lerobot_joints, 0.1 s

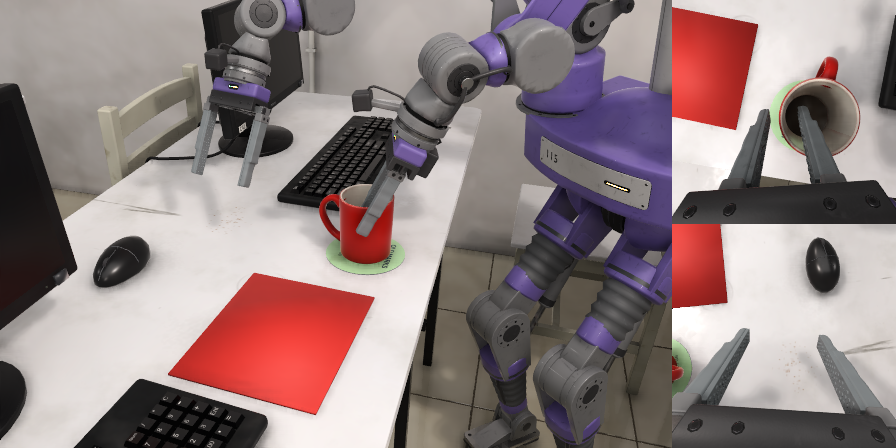R joints 7 34 121 21 59 136, 617 -183 108, 42 25 -87, 51 -86 0, 80. L joints -15 24 138 7 58 161, 472 0 77, 35 -24 -90, -52 -86 3, 32. Torso joints 276. Camera 866 647 487, -41 -77 -48, -88 47 0
{"right_j1.pos": 6.6, "right_j2.pos": 34.4, "right_j3.pos": 120.9, "right_j4.pos": 21.1, "right_j5.pos": 59.5, "right_j6.pos": 135.7, "right_grip.pos": 100, "left_j1.pos": -15.3, "left_j2.pos": 24.1, "left_j3.pos": 137.9, "left_j4.pos": 7.1, "left_j5.pos": 58.2, "left_j6.pos": 161.4, "left_grip.pos": 40, "t1.pos": 276.1}

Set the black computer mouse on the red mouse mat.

{"right_j1.pos": 6.6, "right_j2.pos": 34.4, "right_j3.pos": 120.9, "right_j4.pos": 21.1, "right_j5.pos": 59.4, "right_j6.pos": 135.7, "right_grip.pos": 100, "left_j1.pos": -15.1, "left_j2.pos": 22.3, "left_j3.pos": 136.7, "left_j4.pos": 7.2, "left_j5.pos": 58.2, "left_j6.pos": 161.1, "left_grip.pos": 40, "t1.pos": 276.1}
